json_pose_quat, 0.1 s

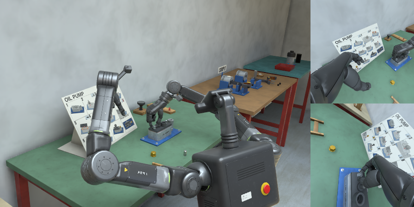R 597 55 81, 0 -1 -100, 13 99 -1, 0, tips 15 36 124, 16 59 126, 7 44 72, -10 40 64, -21 39 58. L 458 332 259, 8 -50 -86, -99 -17 1, 70, tips 15 -4 125, 24 -89 126, 6 -89 126, -10 -40 66, -22 -39 60. Base. Camera -636 844 714, 80 -51 -33, -52 -85 5
{"right": {"position": [0.597, 0.055, 0.081], "rotation": [0.001, -0.066, -0.998, 0.004], "gripper": 0.000, "thumb": [0.015, 0.036, 0.124], "index": [0.016, 0.059, 0.126], "middle": [0.007, 0.044, 0.072], "ring": [-0.010, 0.040, 0.064], "little": [-0.021, 0.039, 0.058]}, "left": {"position": [0.458, 0.332, 0.259], "rotation": [0.170, 0.739, -0.622, 0.197], "gripper": 0.070, "thumb": [0.015, -0.004, 0.125], "index": [0.024, -0.089, 0.126], "middle": [0.006, -0.089, 0.126], "ring": [-0.010, -0.040, 0.066], "little": [-0.022, -0.039, 0.060]}, "base": [0.000, 0.000, 0.000]}

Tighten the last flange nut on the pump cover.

{"right": {"position": [0.597, 0.054, 0.081], "rotation": [0.002, -0.255, -0.967, 0.005], "gripper": 0.001, "thumb": [0.016, 0.047, 0.121], "index": [0.018, 0.047, 0.122], "middle": [0.007, 0.044, 0.069], "ring": [-0.010, 0.040, 0.061], "little": [-0.020, 0.039, 0.055]}, "left": {"position": [0.457, 0.331, 0.260], "rotation": [0.169, 0.739, -0.622, 0.197], "ring": [-0.010, -0.041, 0.066], "little": [-0.021, -0.039, 0.059]}}
